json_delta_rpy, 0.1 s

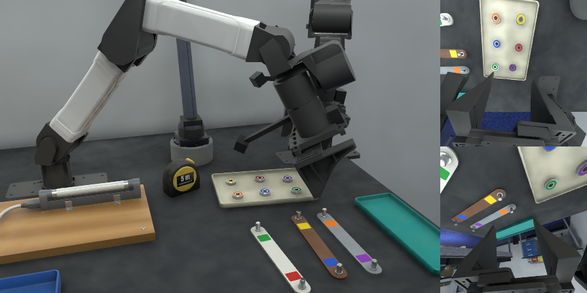R 316 155 73, 17 45 -88, -93 38 1, 75. L 176 165 102, 1 -15 -99, -98 21 -4, 75. Camera 944 -189 434, -89 24 -39, 27 96 0

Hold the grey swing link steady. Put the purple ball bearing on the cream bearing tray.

{"right": {"position": {"x": -0.2, "y": -0.3, "z": 2.5}, "rotation": {"roll": 0.2, "pitch": -0.1, "yaw": 0.0}}}
